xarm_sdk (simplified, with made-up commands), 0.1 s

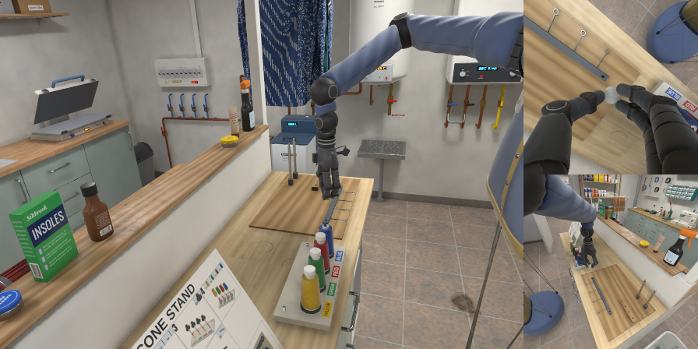R 605 -383 1014, 0 -1 -100, -53 85 -1, 17, tips 0 -21 176, 15 18 178, -15 19 178. Base. Camera 376 784 1600, 35 -85 -39, -94 -35 -7
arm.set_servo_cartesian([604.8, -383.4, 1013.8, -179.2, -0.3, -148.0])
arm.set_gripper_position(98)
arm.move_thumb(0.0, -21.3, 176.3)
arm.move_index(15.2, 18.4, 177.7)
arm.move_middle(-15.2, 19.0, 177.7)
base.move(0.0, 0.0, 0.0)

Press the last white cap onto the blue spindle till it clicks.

arm.set_servo_cartesian([594.6, -315.5, 1028.6, -179.7, -0.5, -141.5])
arm.set_gripper_position(14)
arm.move_thumb(0.0, -10.1, 172.3)
arm.move_index(15.2, 11.5, 175.7)
arm.move_middle(-15.2, 11.4, 175.1)
